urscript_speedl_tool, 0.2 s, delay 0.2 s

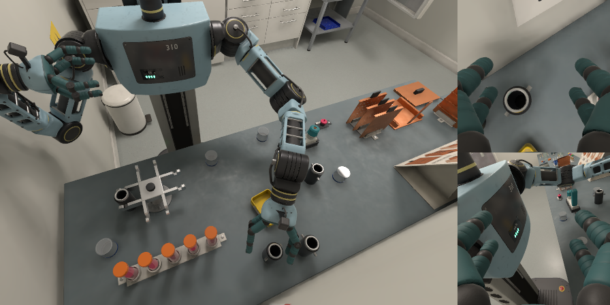R -335 353 480, 90 16 41, 35 29 -89, 85, tips 19 -51 131, 19 51 131, -19 51 131, -19 -51 131. L 125 589 111, -17 70 -69, -97 0 23, 85, tips 19 51 131, 19 -50 131, -19 -51 131, -19 51 131. Base. Camera 1541, 3 82 57, 100 -4 0

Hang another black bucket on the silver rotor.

speedl(in_tool([0.000, 0.000, 0.000, 0.00, 0.00, 0.00]), a=5) # right
rq_move(61) # right
set_thumb([0.000, 0.000, 0.000]) # right
set_index([0.000, 0.000, 0.000]) # right
set_middle([0.000, 0.000, 0.000]) # right
set_ring([0.000, 0.000, 0.000]) # right
speedl(in_tool([0.000, 0.000, 0.000, 0.00, 0.00, 0.00]), a=5) # left
rq_move(61) # left
set_thumb([0.000, 0.000, 0.000]) # left
set_index([0.000, 0.000, 0.000]) # left
set_middle([0.000, 0.000, 0.000]) # left
set_ring([0.000, 0.000, 0.000]) # left
set_base([0.000, 0.000, 0.00])
